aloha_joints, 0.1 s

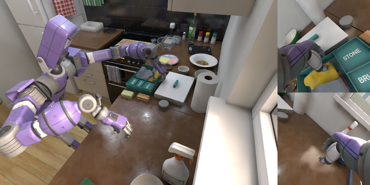R joints 141 56 -96 106 73 -68 49, 587 -211 133, 9 1 -100, 99 9 9, 28, tips 15 25 124, 21 69 125, 4 69 125, -13 69 121. L joints 116 48 -69 64 78 -81 3, 639 334 56, -22 5 -97, -95 20 23, 34, tips 15 -22 125, 21 -72 125, 4 -71 125, -12 -72 122. Torso joints 369. Base. Camera 812 -594 754, -25 71 -66, 96 29 -5
[2.028, 0.831, -1.204, 1.126, 1.361, -1.407, 0.047, 0.36, 0.015, -0.022, 0.125, 0.021, -0.072, 0.125, 0.004, -0.071, 0.125, -0.012, -0.072, 0.122, 2.457, 0.985, -1.676, 1.854, 1.269, -1.182, 0.860, 0.29, 0.015, 0.025, 0.124, 0.021, 0.069, 0.125, 0.004, 0.069, 0.125, -0.013, 0.069, 0.121, 0.369, 0.000, 0.000, 0.000]

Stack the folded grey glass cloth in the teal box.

[2.025, 0.841, -1.201, 1.144, 1.363, -1.410, 0.055, 0.34, 0.015, -0.022, 0.125, 0.020, -0.071, 0.125, 0.004, -0.070, 0.125, -0.012, -0.071, 0.122, 2.457, 0.985, -1.676, 1.855, 1.268, -1.182, 0.861, 0.30, 0.015, 0.025, 0.124, 0.021, 0.069, 0.125, 0.004, 0.069, 0.125, -0.013, 0.069, 0.121, 0.369, 0.000, 0.000, 0.000]
